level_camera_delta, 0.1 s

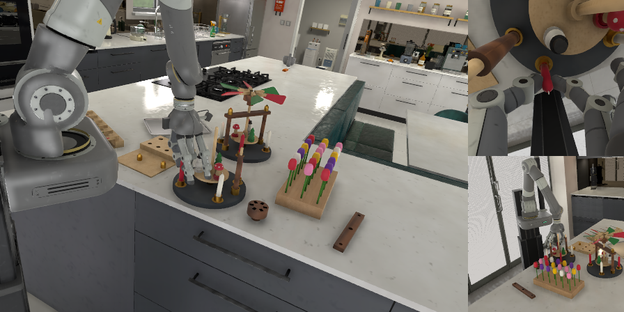R -94 475 906, 5 100 -4, 61 -6 -79, 7, tips 0 -15 174, 30 96 176, 0 15 176, -30 99 175. Base. Camera 569, 6 43 90, 99 -14 0

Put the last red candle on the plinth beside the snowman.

R500515499500500501493t500525487i500500500m500458475r500500500 B500500500
